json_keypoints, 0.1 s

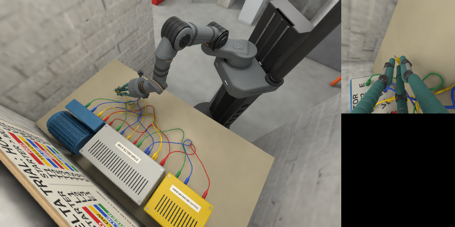R 729 -46 86, 71 -43 -55, -69 -59 -42, 16. Base. Camera 586 518 831, -13 -43 -90, -97 25 3
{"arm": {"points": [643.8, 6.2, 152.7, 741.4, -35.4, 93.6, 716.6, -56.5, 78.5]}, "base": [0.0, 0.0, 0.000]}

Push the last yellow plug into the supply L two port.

{"arm": {"points": [633.0, 14.3, 192.8, 730.3, -27.0, 135.2, 717.7, -39.8, 126.5]}}
